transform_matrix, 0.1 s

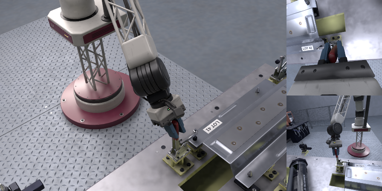R 304 1071 805, -7 50 -86, 100 0 -8, 19. Camera 755 1534 1550, -44 -59 -68, -77 64 -7
matrix: 0.039 0.997 -0.072 0.304 0.866 0.003 0.500 1.071 0.499 -0.082 -0.863 0.805; gripper: 0.019

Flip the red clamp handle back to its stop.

matrix: 0.127 0.966 -0.224 0.327 0.866 0.002 0.500 1.071 0.484 -0.258 -0.837 0.802; gripper: 0.000
